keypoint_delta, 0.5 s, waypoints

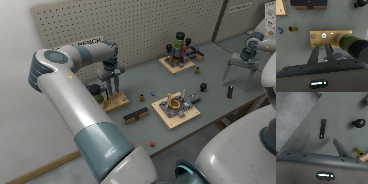R 562 699 774, 0 100 0, -90 1 43, 104. L -129 689 679, 0 100 0, -80 0 -60, 28. Base. Camera 761, 0 71 70, 100 0 0

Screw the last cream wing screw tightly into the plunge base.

R500500500 L498527500503501501503501501 B500500500
